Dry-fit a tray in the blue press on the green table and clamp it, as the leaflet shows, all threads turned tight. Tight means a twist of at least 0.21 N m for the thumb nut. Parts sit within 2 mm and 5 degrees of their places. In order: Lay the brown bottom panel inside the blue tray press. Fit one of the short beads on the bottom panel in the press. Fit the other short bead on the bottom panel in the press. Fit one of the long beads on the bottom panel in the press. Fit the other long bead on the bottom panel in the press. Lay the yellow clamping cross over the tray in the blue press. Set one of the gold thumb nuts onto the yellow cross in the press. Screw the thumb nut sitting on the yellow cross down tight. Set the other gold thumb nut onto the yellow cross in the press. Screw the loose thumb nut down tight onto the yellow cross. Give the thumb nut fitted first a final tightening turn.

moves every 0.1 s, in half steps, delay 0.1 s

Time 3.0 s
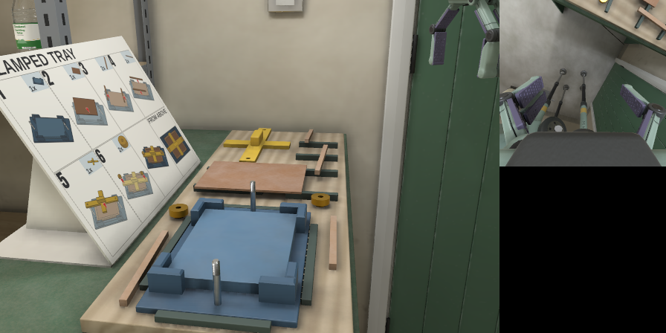C519 R577526416500600500481500598120e597499335

hold
B505500500
B518500500
B533500500
B540500500
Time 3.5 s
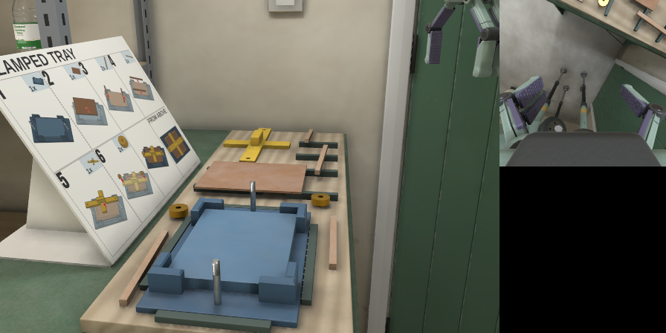C519 R574526416499600500481500598120e595499335

B533500500
B518500500
hold
hold
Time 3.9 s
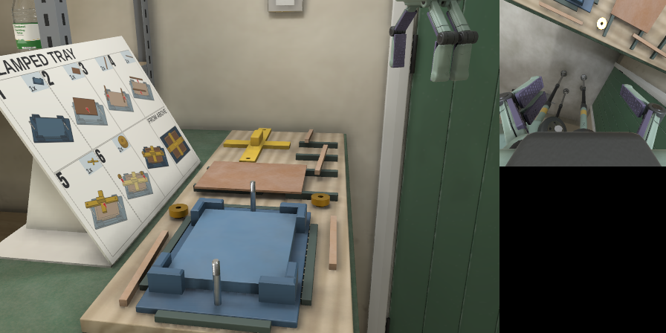C519 R561527413500600500481500598120e582499332

hold
hold
hold
hold
R485506502504502499494
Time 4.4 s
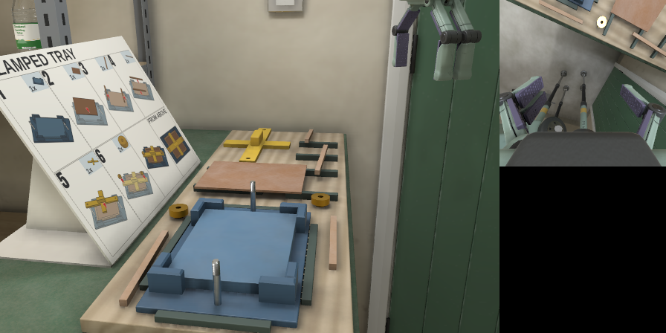C519 R563526413500600500481500598120e582499332

R467516505511506497481
R445526509520510497500
R433532509524512497472
R424534511528512498500
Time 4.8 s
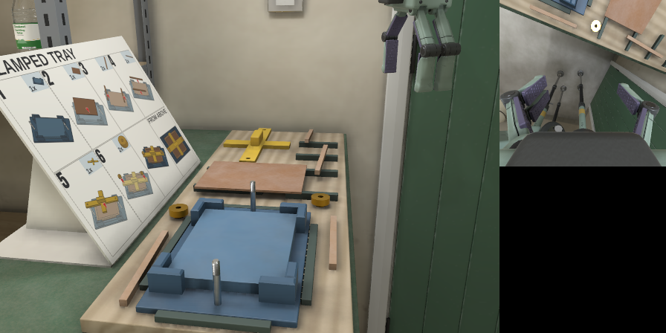C519 R556529414502600507485493599108e579505331

R421536512528512498475e474566490
R421536512527512500500e488544490
R421534512527512502480e493540489
R422532510529512502500e483554495
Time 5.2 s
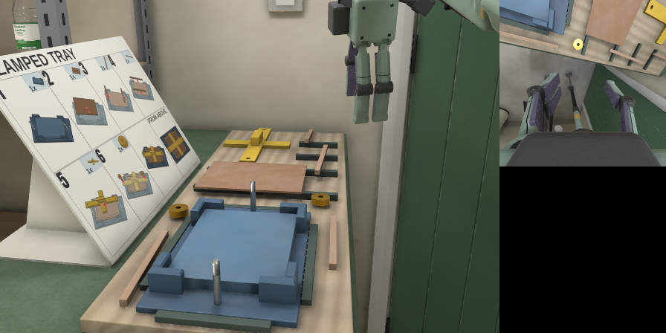C519 R541537417506596526493475596075e573518329

R422534510529512502477e477566500
R421536512529512502500
R423534513529510502480
R421534512530510503500
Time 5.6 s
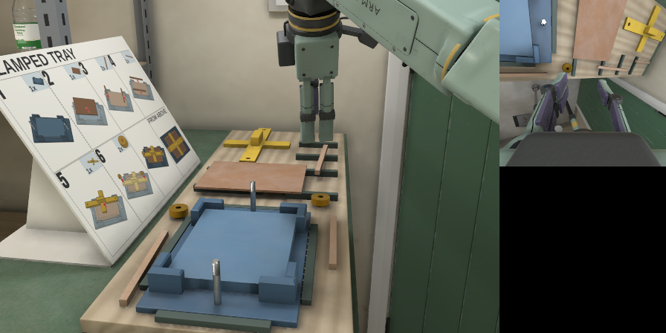C519 R525544419509590544501456590049e568530329

R422534510528510504479
R422534510528510504500
R424532511527510506488
R437528508524508505500
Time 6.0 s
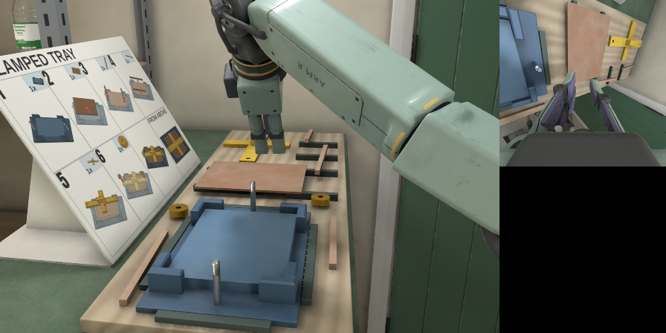C519 R508550422512579560509439578024e563544334

R454520507516504503500
R478508504508502502500
hold
R500498500
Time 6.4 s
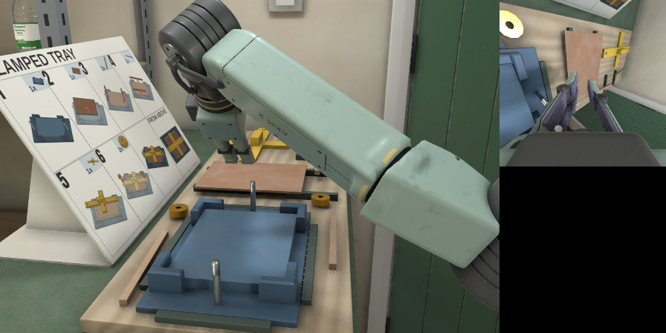C519 R499555424514571569513429570017e559551338

hold
hold
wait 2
R501512502500500500497
R502524507
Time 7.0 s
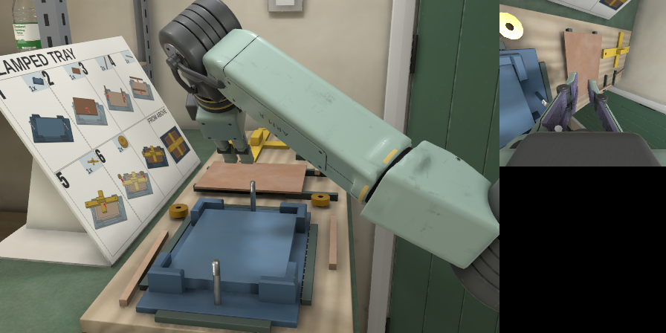C519 R499555424513571569513430570017e559551338

R502536509
R503542511
R503548511502498501500
R502548513
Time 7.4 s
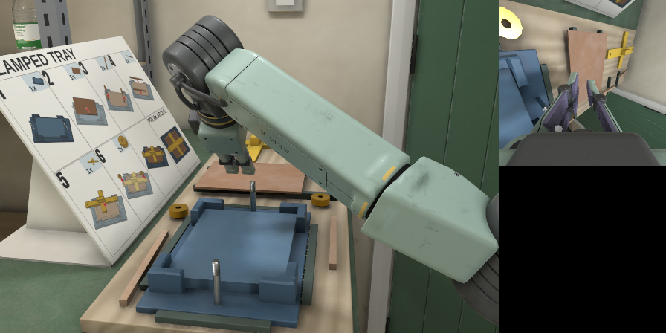C519 R499561425513571569513429570014e560555338

R502544513
R504538516
R504528514
R502514513
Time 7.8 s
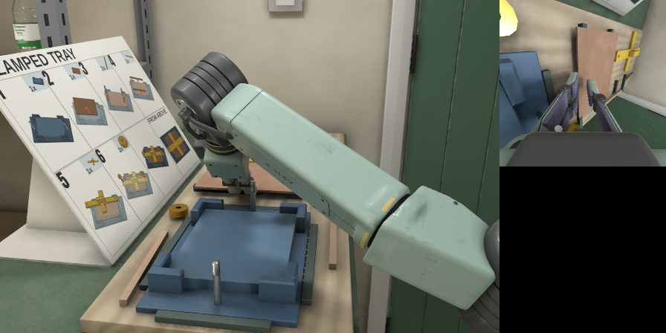C519 R500571428513570570513429569014e561561338

R502506509
R501506504
hold
hold
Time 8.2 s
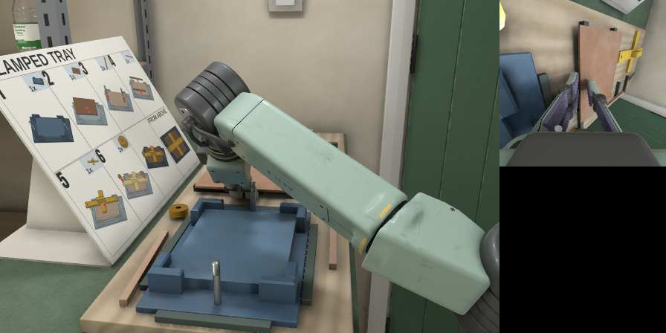C519 R500573430513570570513429569014e561562338

hold
R500500500500500500486
hold
hold
hold
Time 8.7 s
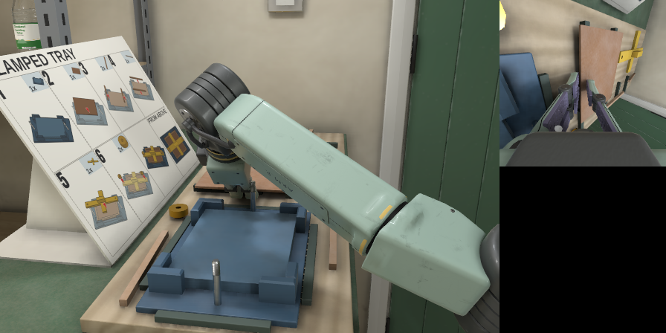C519 R500573430513570570513429569010e561562338

hold
hold
hold
hold
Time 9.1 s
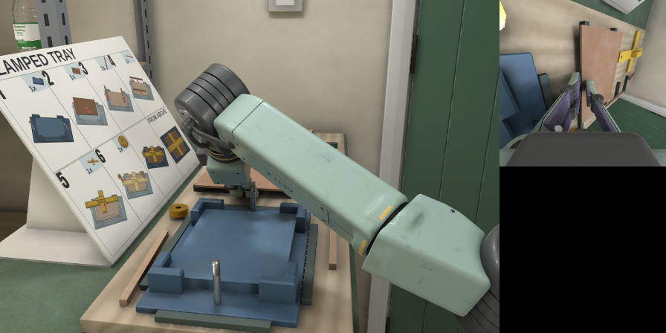C519 R500573430513570570513429569008e561562338

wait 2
R500500500
R500498500
R500496500
R500496500
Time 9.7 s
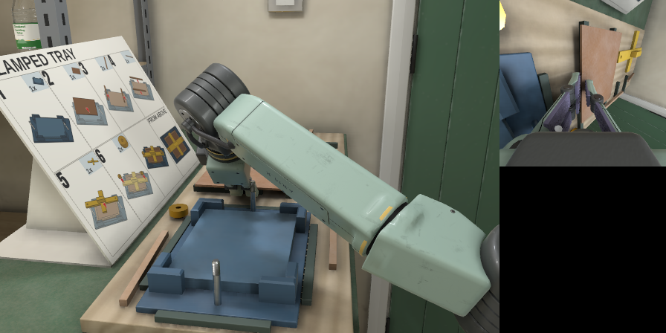C519 R500572430513570570513428569008e561562338

R500496500
R500496500
R500494500
R500494500
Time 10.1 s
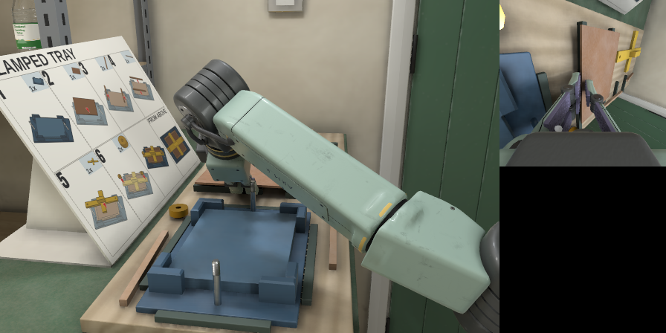C519 R500571430513570570513428569007e561562338

R500496500
R500496500
R500494500
R500492500
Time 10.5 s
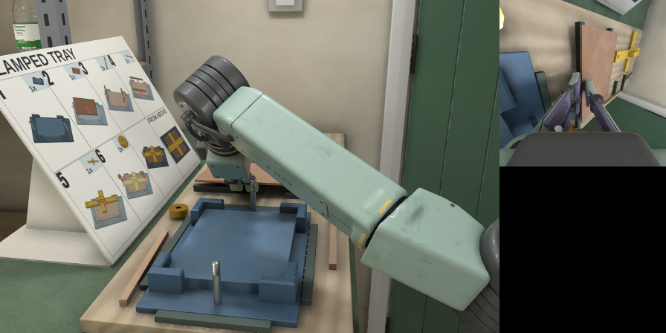C519 R500570430513570570513428569007e561561338

R500492500
R498492499
R498494499
R500494500
